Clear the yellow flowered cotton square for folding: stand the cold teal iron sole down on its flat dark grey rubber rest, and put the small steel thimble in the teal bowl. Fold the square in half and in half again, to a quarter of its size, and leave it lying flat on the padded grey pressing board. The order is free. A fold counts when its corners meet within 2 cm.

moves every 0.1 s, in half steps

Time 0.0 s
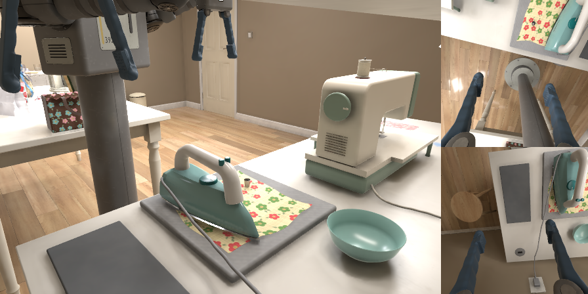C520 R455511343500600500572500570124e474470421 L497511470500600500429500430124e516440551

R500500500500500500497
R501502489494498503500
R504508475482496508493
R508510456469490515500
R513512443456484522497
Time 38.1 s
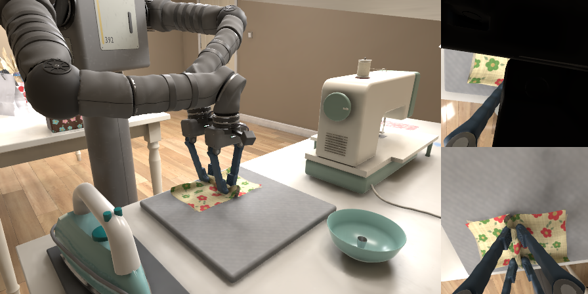C520 R503588419500600500422500437008e430517378 L491587435510599487422500437010e510484511

R543418521 L542420523
R550406525 L550406525
R555402528 L555402528
R559400530 L556402531
R558408532 L558408532e521442557
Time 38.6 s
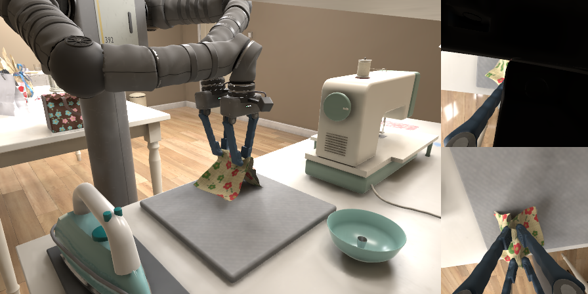C520 R513570425500600500422500437008e441508380 L501569440510599487422500437010e515471520

R554416530 L552418530
R542436523 L541436525
R530454516 L529454518
R518474510 L518474510
L509488505
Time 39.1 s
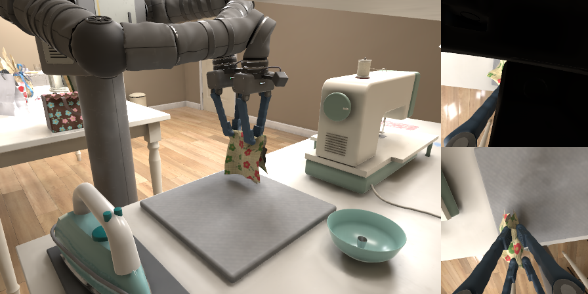C520 R520559428500600500422500437008e449500384 L508559444510599487422500437010e518464528

hold
hold
hold
hold
hold
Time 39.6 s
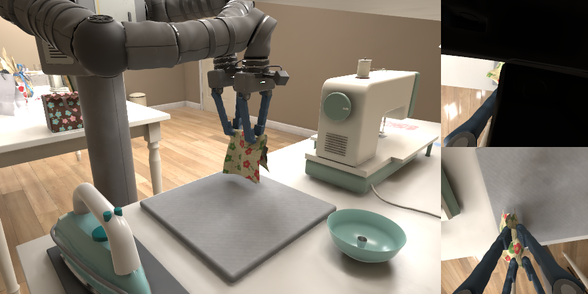C520 R521559429500600500422500437008e450500385 L508558444510599487422500437010e518463528

hold
hold
hold
hold
hold
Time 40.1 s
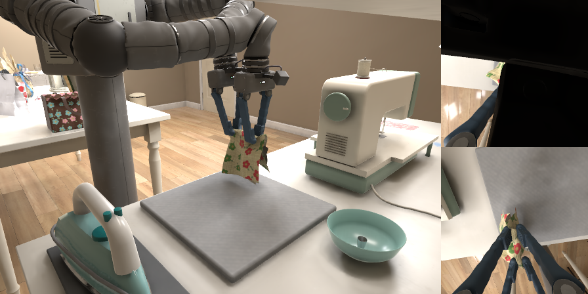C520 R521559429500600500422500437008e450500385 L508558444510599487422500437010e518463528

hold
hold
hold
R496508495 L496508498
R489518492 L490518493
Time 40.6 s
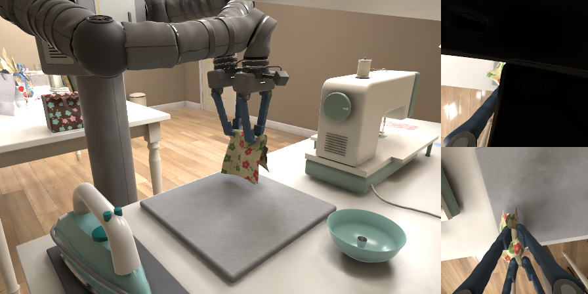C520 R520559428500600500422500437008e450500385 L508559444510599487422500437010e518463528

R473530478 L475530479
R456536464 L457536463
R437532448 L437532448
R423528437 L423526437
R416524432 L414524433
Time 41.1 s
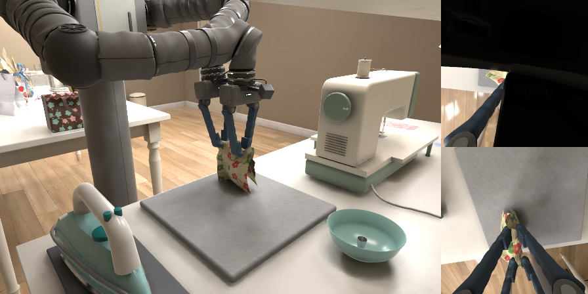C520 R510565420500600500422500437008e441504378 L498565435510599487422500437009e515468519

R413526430 L410526431
R413532430 L413532430
R415538431e404518455 L415538431
R418546433 L417546434
R421554436 L421552436
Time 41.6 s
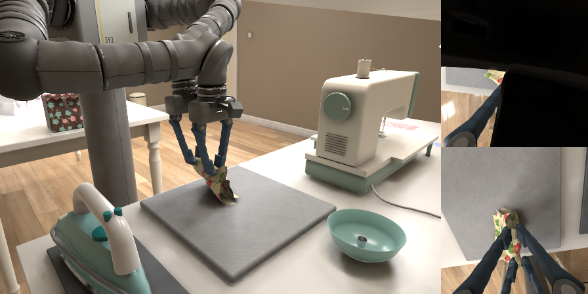C520 R494572407500600500422500437008e422507367 L482572422510599488422500437009e505473503

R424558438 L425558441
R429560443 L429562443
R436560447 L436562447
R442558452 L442558452e446566457
R455548462 L455548462e457562470
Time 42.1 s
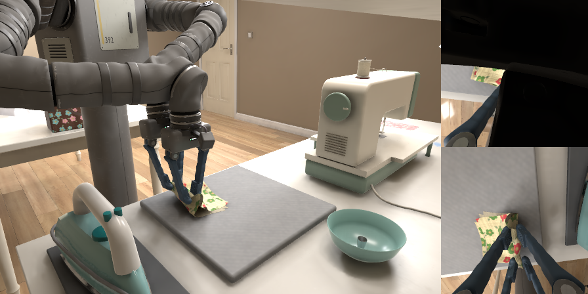C520 R481584397500600500422500437008e406509363 L469583412510599488422500437009e494483490

R467536473 L466536475e470554484
R479522484 L481522485e481534492
hold
hold
hold
hold
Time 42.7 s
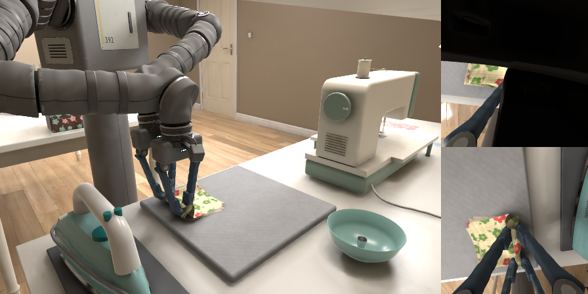C520 R477587394500600500422500437008e401510362 L465587409510599487422500437010e490490488

R500500500500500500522 L500500500500500500520
hold
hold
hold
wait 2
R500496500
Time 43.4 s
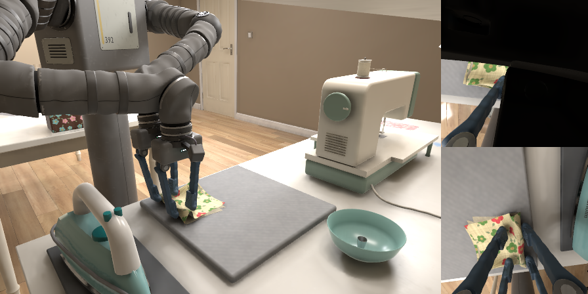C520 R477587394500600500422500437030e401510362 L465587409510599487422500437030e490490488

R500490500 L500494500
R500474500 L500486500
R498456499 L500474500
R508442502500490500506 L499462497
R524434511499472502500 L499448497
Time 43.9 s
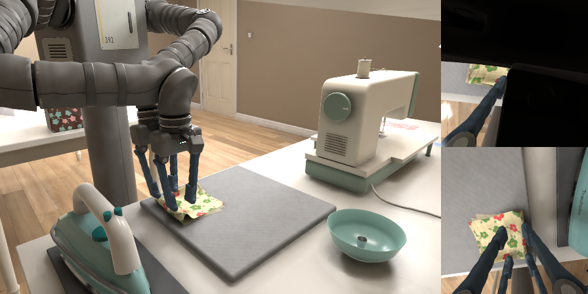C520 R477582394500600500423500436030e401507361 L465583409510599487422500437030e490488488

R549446522499450502512 L499440502500500500497
R572470535499428502500 L499436511
R581498540500416500500 L499440518500500500495
R577518538500410500500 L499450522
R563522530500412500500 L499462522
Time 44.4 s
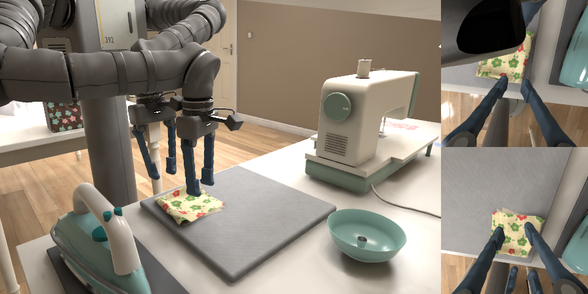C520 R489576399500600500458500409042e414509365 L465572411511599487422500437025e494480490

R546520520500420500500 L499476518
R527514513500438500500 L500486512
R515508506501462498500
hold
hold
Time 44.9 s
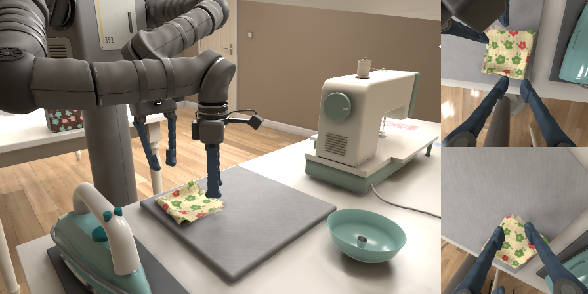C520 R495579402500600500495500400042e419512369 L465569413511599487422500437025e495477491

hold
hold
hold
R502508501500504500500
R504516502500508500494
R509532505500516500500
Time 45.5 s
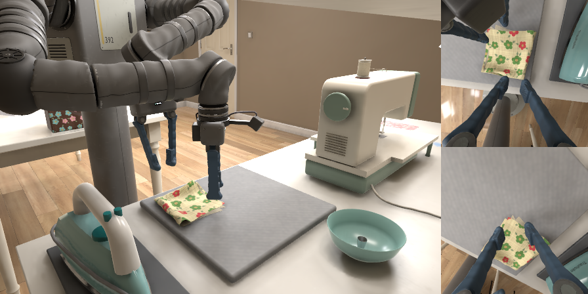C520 R496581402500600500494500400042e419513369 L465569413511599487422500437025e495477491

R513542505500522500500
R511548504
R508544502498512499500
R504534502
R501526503
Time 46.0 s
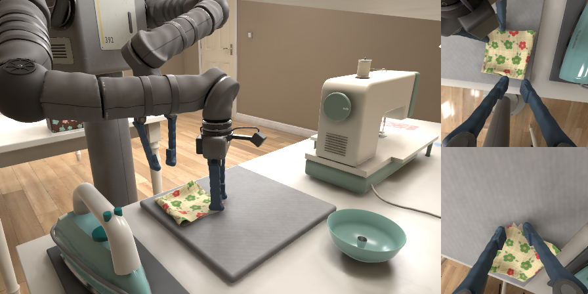C520 R497589403500600500484500401036e420517372 L465569413511599487422500437025e495477491

hold
hold
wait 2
R501506498502500501494
R503506499502500501490
hold
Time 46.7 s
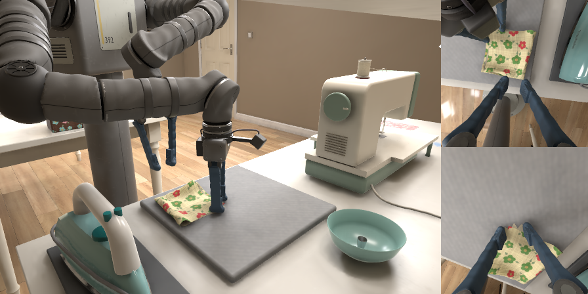C520 R498589403500600501484501401036e420517372 L465569413511599487422500437025e495477491

R503506499500500500490
R503506499
R503506499501500498490
R503506499501500498490
R503506499500500500495
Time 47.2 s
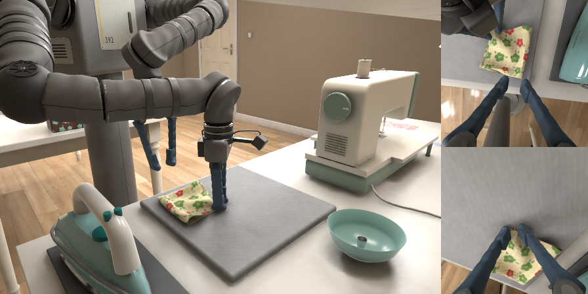C520 R498590403500600501484501401016e421518372 L465569413511599487422500437025e495477491

hold
hold
hold
R500498500
R500490500
R500478500
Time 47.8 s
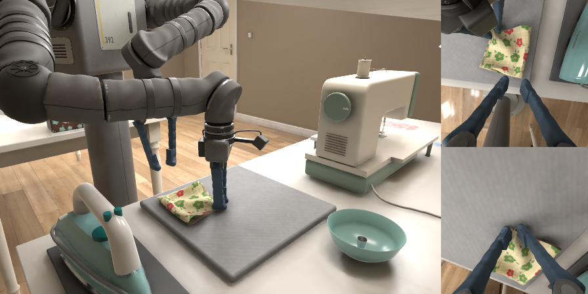C520 R499589403500600500484500401013e421517372 L465569413511599487422500437025e495477491

R500464500
R497450501
R494442499
R495446502
R496456500
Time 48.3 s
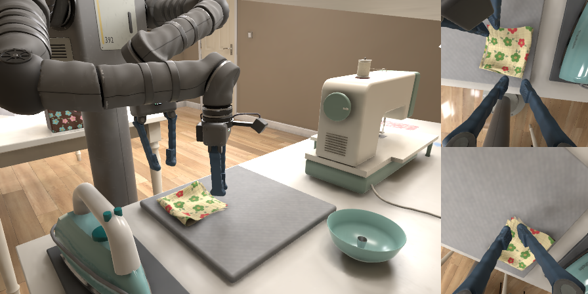C520 R498580403500600500484500401013e421513370 L465569413511599487422500437025e495477491

R497474501
hold
hold
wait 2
R501504498500506500503
R502508496500514500511
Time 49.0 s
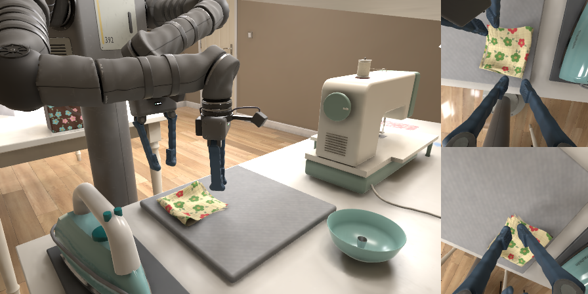C520 R498578403500600500484500401013e421511369 L465569413511599487422500437025e495477491

R501518494500530500500
R503526490498544499518
R504532489497554501500
R504536489497556501500
R503542490497544501500e500522512
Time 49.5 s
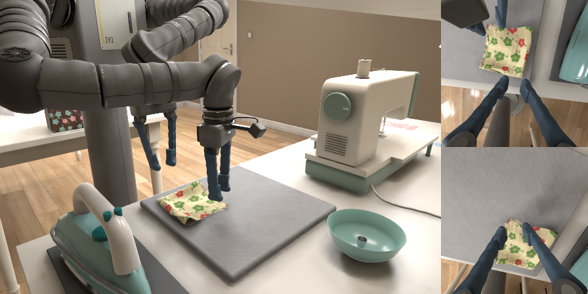C520 R498582401500600500458500409033e421513370 L465569413511599487422500437025e495477491

R502546492498528499500
R501542498500514500500
R501534498
hold
hold
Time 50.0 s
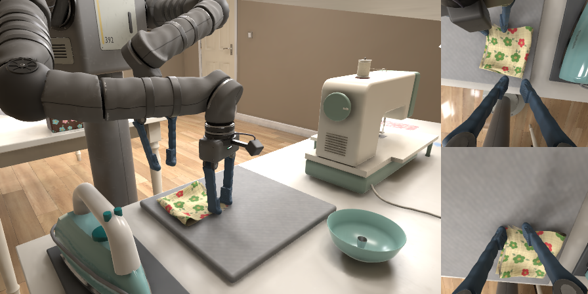C520 R499589400499600499447499415032e421517372 L465569413511599487422500437025e495477491

hold
hold
R499506502501502498497
R499506502501506498492
R500506504501510498500
R501506507501512498490
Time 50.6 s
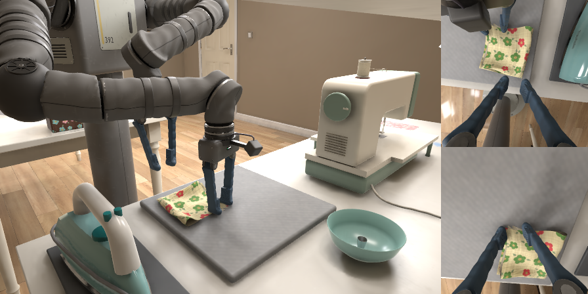C520 R499589401500600500444500417031e421517372 L465569413511599487422500437025e495477491

R500506509502514501500
R500506509502516501493
R500506509502516501500
R501506507501516498500
R501506507501514498500
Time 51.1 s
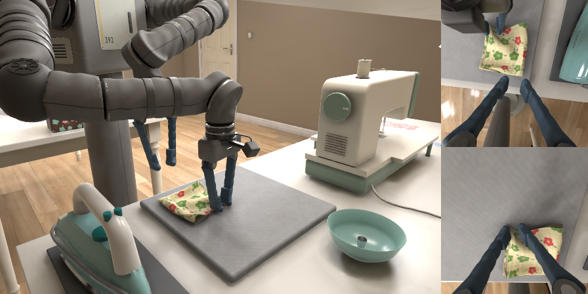C520 R499590402500600500436500423017e422517372 L465569413511599487422500437025e495477491

R501506507500510500500
R500506504500506500500
hold
hold
hold
R498498504
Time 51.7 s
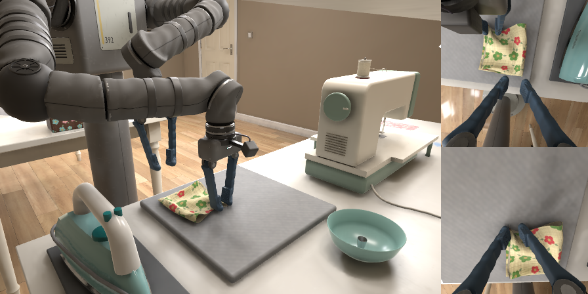C520 R499590402500600500433500426017e422517372 L465569413511599487422500437025e495477491

R498490504
R499478502500496500500
R497466501500490500500
R497454501500478500500
R497446501500468500500
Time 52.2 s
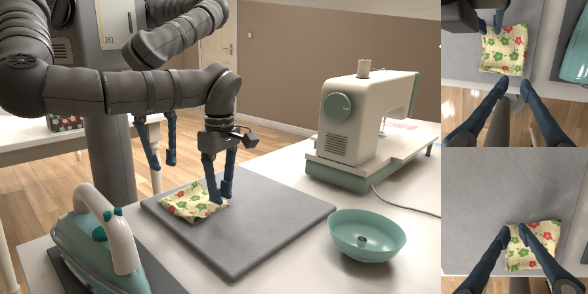C520 R499584403500600500438500422017e422515371 L465569413511599487422500437025e495477491

R497450501500468500500
R496462503500474500500
R497478501500484500500
hold
R500496500
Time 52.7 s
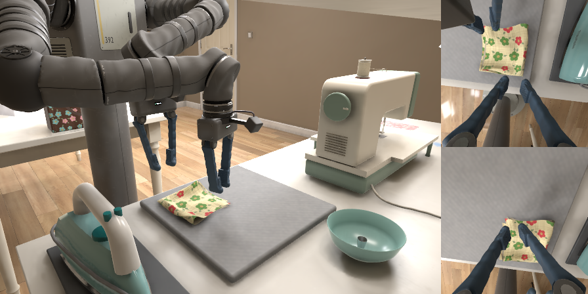C520 R498578403500600500450500414017e422512369 L465569413511599487422500437025e495477491

hold
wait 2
R502502501500494500500
R503504504500484500503
R502508508499468502500
R505512512499452502506
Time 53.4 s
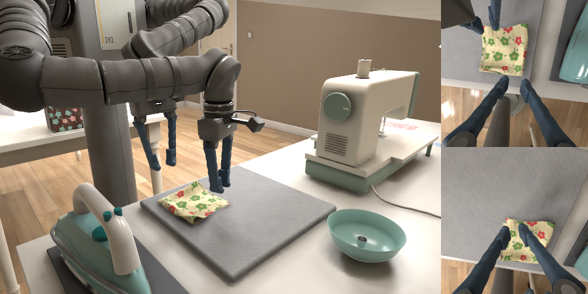C520 R499579403500600500456500410020e422512370 L465569413511599487422500437025e495477491

R505516516499438502500
R508518518498426499504
R507518520498420499500
R508520518498418499500
R507522517497428501500
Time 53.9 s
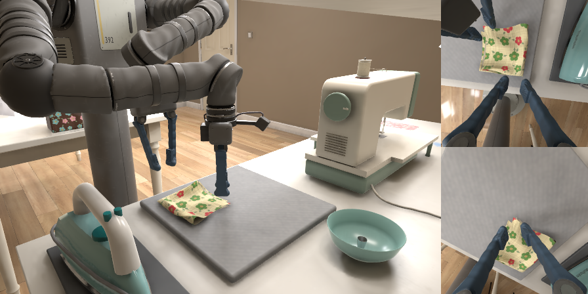C520 R500582407500600499501499400027e424515372 L465569413511599487422500437025e495477491

R506528515499442502500
R504534509500464500500
R503538504
R501536503
R500528500
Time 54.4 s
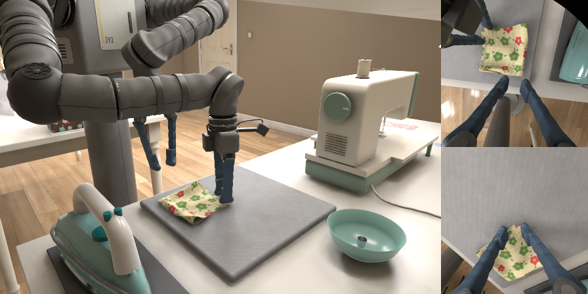C520 R501588408500600499527499404027e425519375 L465569413511599487422500437025e495477491

R500518500
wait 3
R499510497498500499497
R499510497498500499493
R500510496
R500510496500500500490 L500500500
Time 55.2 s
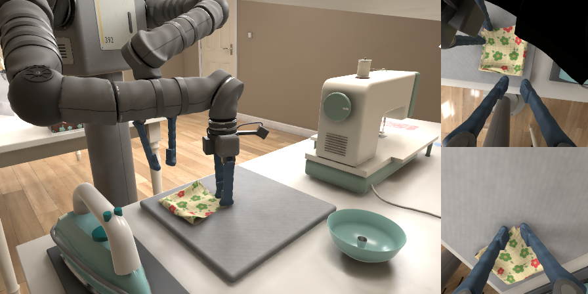C520 R501590408501600498528498404018e425520375 L465569413511599487422500437025e495477491

R500510496
R498510495500500500495
hold
R498508495
hold
R498510495
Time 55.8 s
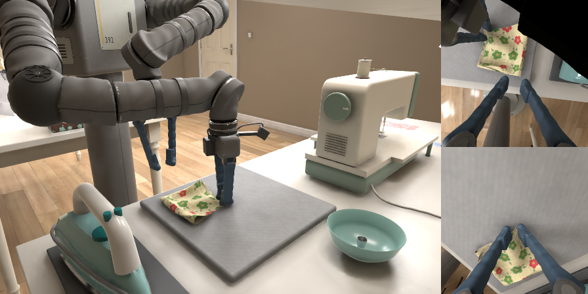C520 R501590408501600499528498404012e424520375 L465569413511599487422500437025e495477491

hold
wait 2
R499500497
R498492499
R498480499
R499468502
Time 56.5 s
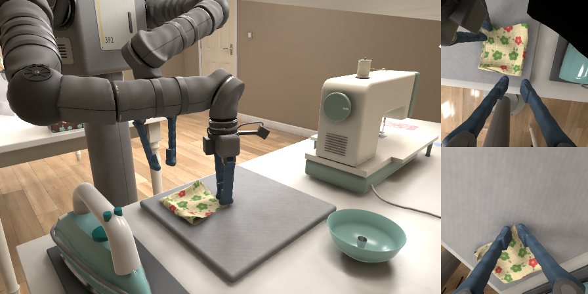C520 R501588407501600498528498404012e424519375 L465569413511599487422500437025e495477491

R497452501
R497444501
R496446500
R496456498
R496472498499500502500
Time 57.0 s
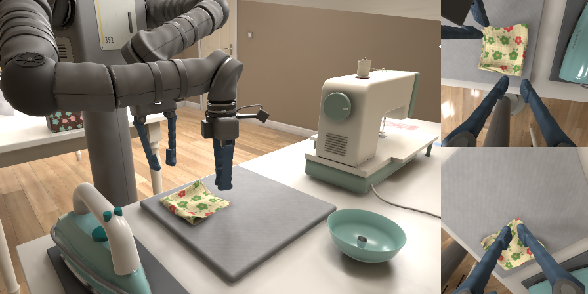C520 R501579407501600498528498404012e425514372 L465569413511599487422500437025e495477491

hold
hold
hold
hold
R503514504500494500517e498516508
R504530505500490500500
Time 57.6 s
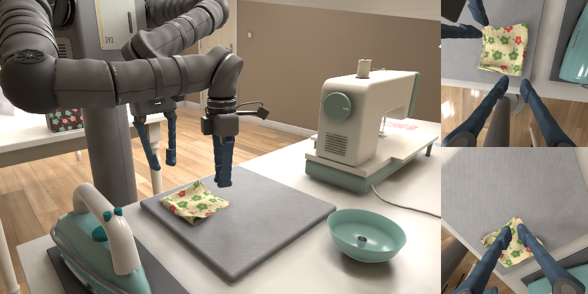C520 R501578407500600498528498404012e425514372 L465569413511599487422500437025e495477491

R503544506500490500500
R503550504
R501546503
R502540501
R501530503
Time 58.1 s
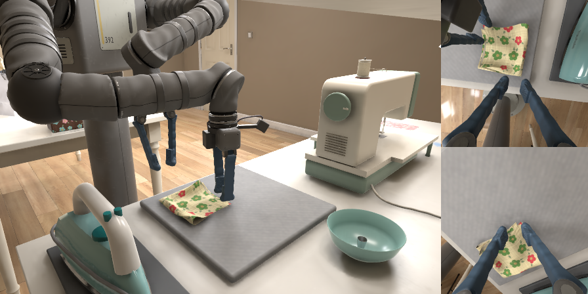C520 R501586408500600498532498405029e425519375 L465569413511599487422500437025e495477491

R500524500
R500518500
R500516500
hold
hold
hold
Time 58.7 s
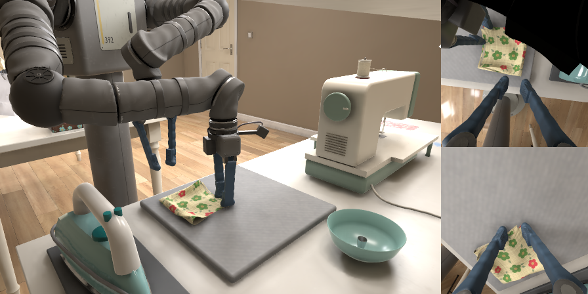C520 R501589408500600498532498405029e425520376 L465569413511599487422500437025e495477491

R498510499500500500496
R498510499500500500492
R499510497
R500510496498500499490
R501510494
R501510494498500499493
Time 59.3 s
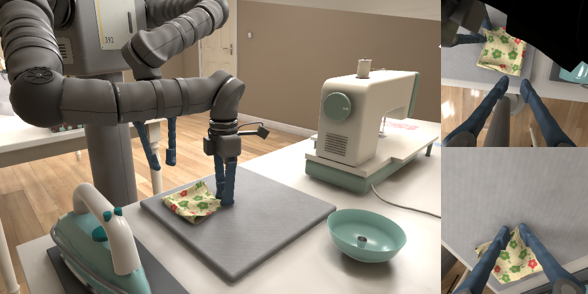C520 R501590408500600498533498405019e425520376 L465569413511599487422500437025e495477491

R499510493
R499508493
R500508491
hold
hold
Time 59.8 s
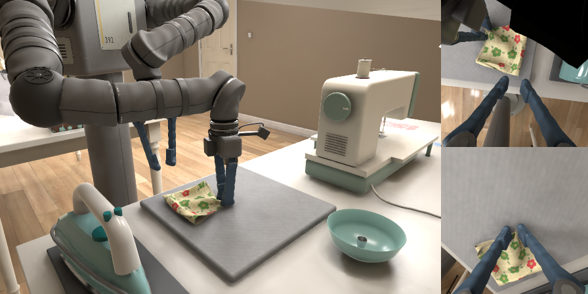C520 R502590407501600498533498405012e425520376 L465569413511599487422500437025e495477491

hold
hold
R499500497
R498492499
R498480499
R499466502
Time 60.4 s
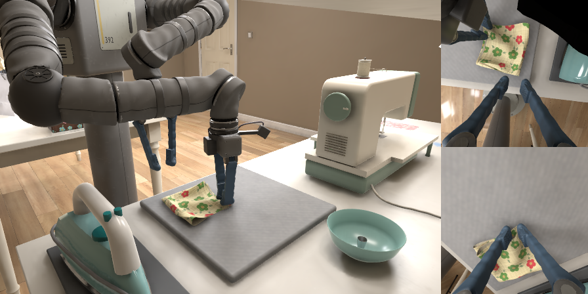C520 R502588407501600498533498405012e425520376 L465569413511599487422500437025e495477491

R497448501
R497438501
R496440500
R496452500
R498470499
